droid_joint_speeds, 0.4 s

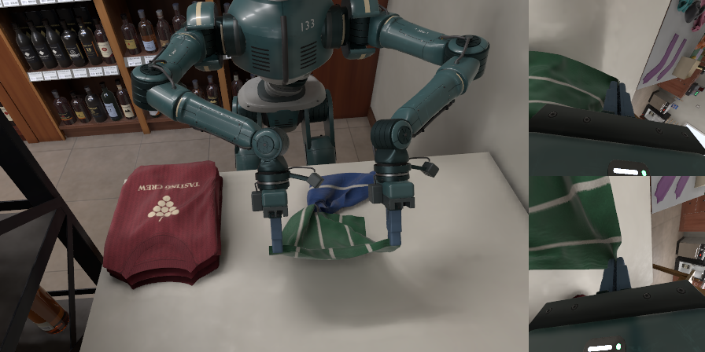R joints 100 18 -103 79 -116 66 -20, 646 -59 997, 63 -1 -78, 78 0 63, 3. L joints 98 36 -100 87 -117 62 150, 649 176 998, 63 0 -77, 77 -1 63, 2. Torso joints 373. Base. Camera 1081 -65 1678, -68 -1 -73, 5 100 -6

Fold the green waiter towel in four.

[-0.20, -0.12, -0.09, -0.31, -0.28, -0.29, 0.06, 1.00, -0.20, -0.15, -0.09, -0.31, -0.27, -0.32, 0.09, 1.00, 0.000, 0.000, 0.000, 0.000]
